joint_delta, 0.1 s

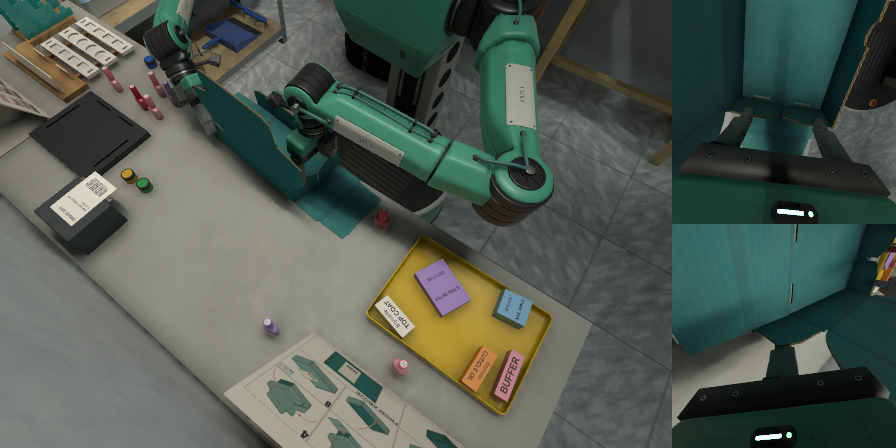R joints 58 57 -60 111 -85 56 -143, 579 -169 47, 22 69 -69, -20 72 67, 0. L joints 86 36 -82 116 90 -97 -11, 496 113 77, 0 0 -100, -100 1 0, 84. Torso joints 461. Base. Camera 832 481 752, -33 -31 -89, -67 74 -1

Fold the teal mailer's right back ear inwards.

R518516468605352516642501 L492502493505488508502501 T499 B500500500
